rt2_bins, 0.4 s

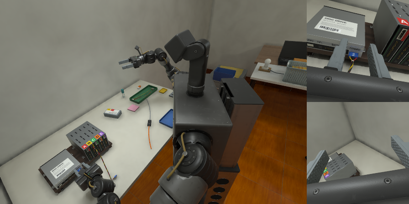R 481 -437 428, 88 48 -7, 47 -88 -7, 110. L 605 136 108, 84 -50 -21, -51 -86 -1, 36. Base. Camera 140 515 813, 12 -80 -59, -99 -11 -6

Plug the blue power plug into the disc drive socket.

0 128 128 128 128 128 128 0 111 139 174 127 126 127 172 128 128 128
